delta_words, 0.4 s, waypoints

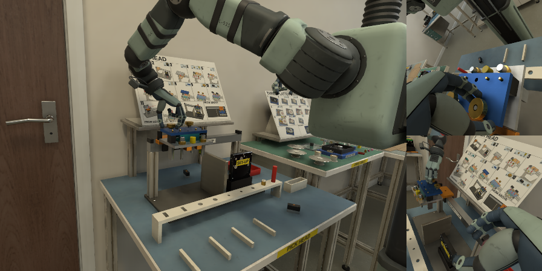R 309 3 898, -23 82 -53, -91 1 41, 35, tips 12 15 104, 20 63 105, 5 64 105, -9 34 55. L -99 127 728, 1 100 -1, -100 1 -1, 35, tips 12 -15 104, 20 -62 105, 5 -64 105, -9 -34 54. Base. Camera 401, 1 21 98, 100 -5 0

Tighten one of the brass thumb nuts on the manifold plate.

R right 0 tipaway 0 open 1t500500500i500500500m500500500r500500499 L right 2 ccw 50 open 1t500500500i500501500m500500500r500500501 B500500500
